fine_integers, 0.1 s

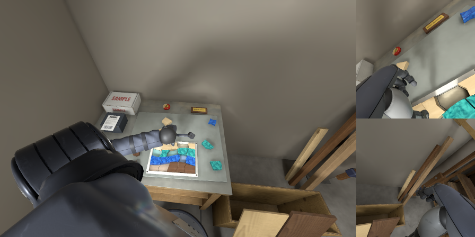R 487 -364 438, 0 0 -100, 100 0 0, 96, tips 15 -12 123, 21 106 124, 4 106 125, -13 107 122, -28 104 102. L 407 336 65, 0 1 -100, -77 -63 -1, 36, tips 16 -12 125, 16 -82 126, 6 -43 69, -10 -41 60, -22 -39 55. Head 40 50. Camera 109 48 736, 49 41 -77, 64 -77 0
48691,-36385,43799,-22206,-22214,-22,9600,1493,-1203,12307,2112,10564,12424,394,10632,12533,-1255,10667,12163,-2816,10435,10223,40729,33597,6525,-28334,13423,9,3594,1591,-1174,12459,1576,-8192,12601,642,-4342,6858,-978,-4109,5955,-2159,-3926,5459,6989,8726

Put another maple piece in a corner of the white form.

48724,-36309,43793,-22210,-22213,-1,9600,1492,-1200,12307,2112,10562,12425,393,10631,12533,-1256,10666,12164,-2816,10434,10224,43706,38362,6831,-26660,16636,79,3657,1533,-1136,12457,1481,-8193,12584,642,-4340,7398,-978,-4057,6395,-2106,-3977,5731,6984,8725
